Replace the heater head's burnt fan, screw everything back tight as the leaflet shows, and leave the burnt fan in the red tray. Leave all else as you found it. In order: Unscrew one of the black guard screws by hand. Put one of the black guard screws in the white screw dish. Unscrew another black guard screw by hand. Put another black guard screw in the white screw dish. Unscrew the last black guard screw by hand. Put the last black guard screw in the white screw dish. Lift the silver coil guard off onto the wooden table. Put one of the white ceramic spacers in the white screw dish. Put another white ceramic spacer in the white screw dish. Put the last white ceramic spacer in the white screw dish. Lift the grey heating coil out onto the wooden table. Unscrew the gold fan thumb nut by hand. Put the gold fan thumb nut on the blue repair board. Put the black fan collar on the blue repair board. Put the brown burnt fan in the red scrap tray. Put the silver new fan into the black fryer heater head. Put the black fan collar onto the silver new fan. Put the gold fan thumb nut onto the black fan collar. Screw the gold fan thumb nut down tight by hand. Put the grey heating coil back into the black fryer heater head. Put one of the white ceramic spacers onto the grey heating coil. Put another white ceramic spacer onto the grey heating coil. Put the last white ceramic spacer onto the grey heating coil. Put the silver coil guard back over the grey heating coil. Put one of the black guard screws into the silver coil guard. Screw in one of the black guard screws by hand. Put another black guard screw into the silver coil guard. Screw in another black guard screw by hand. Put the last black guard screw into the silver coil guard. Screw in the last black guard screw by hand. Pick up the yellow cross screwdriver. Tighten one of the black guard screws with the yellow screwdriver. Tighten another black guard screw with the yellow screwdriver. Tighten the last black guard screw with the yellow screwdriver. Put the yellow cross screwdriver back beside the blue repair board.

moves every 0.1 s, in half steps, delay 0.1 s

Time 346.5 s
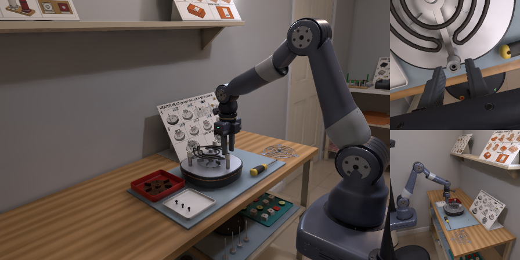C518 R528604506500600500571500570030e580500456

R545492544
R558506557
R567518567
R572524573
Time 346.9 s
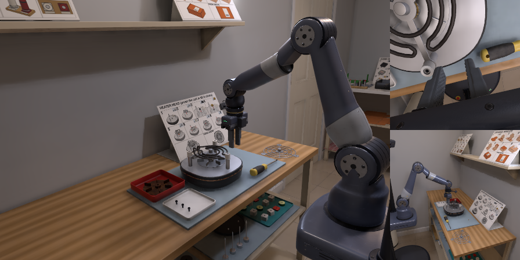C518 R537602515500600500571500570030e584499459

R574526572
R574528572
R575526574
R575526574
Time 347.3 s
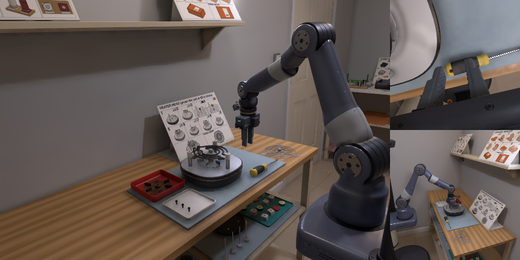C518 R553608531499600500571501570030e588503469

R574526572
R572528573
R573528575
R574526572
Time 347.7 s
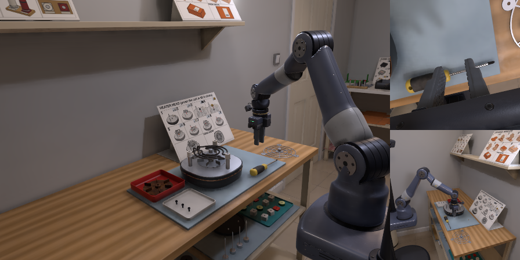C518 R569614548499600500571501570030e593509481

R573526571
R574526572
R573526571
R571524569
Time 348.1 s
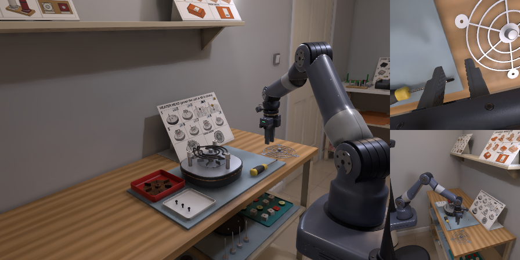C518 R585620564499600500571501570030e599518493

R560522560
R549518548
R535512534
R523506520
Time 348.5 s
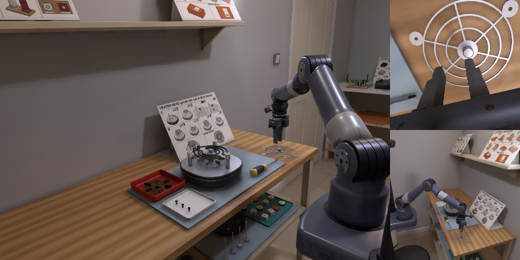C518 R598626578499600500571501570030e605529502

R510500510
hold
hold
hold
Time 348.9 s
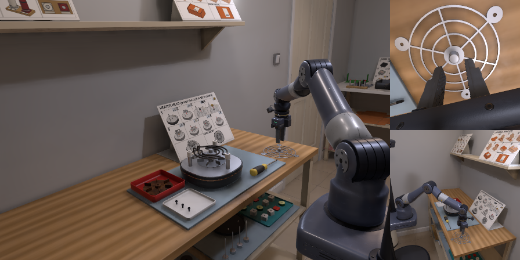C518 R601627581499600500571501570030e606532504

hold
hold
R498498497
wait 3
R500506497
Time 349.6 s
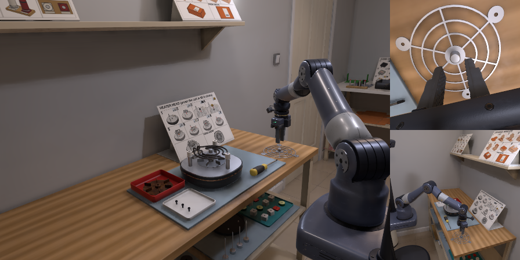C518 R601627581499600500571501570030e606532504

R500516497
R502528499499498498500
R502534499
R499536498498500501500
